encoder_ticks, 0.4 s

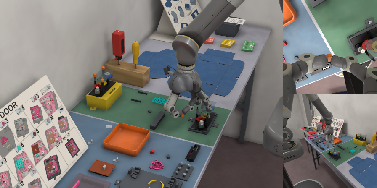R joints -8 17 -2 127 -10 41 111, 472 45 104, 1 0 -100, -44 -90 -1, 5, tips 0 -16 158, 30 105 172, 0 12 160, -30 105 172. Torso joints 733. Base. Camera -36 1360 1002, 39 -77 -50, -89 -46 1
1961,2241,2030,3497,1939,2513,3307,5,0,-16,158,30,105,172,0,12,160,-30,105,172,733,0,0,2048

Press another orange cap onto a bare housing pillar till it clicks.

2057,2163,1988,3601,1951,2492,3169,0,0,-12,156,30,95,176,0,4,157,-30,95,176,733,0,0,2048
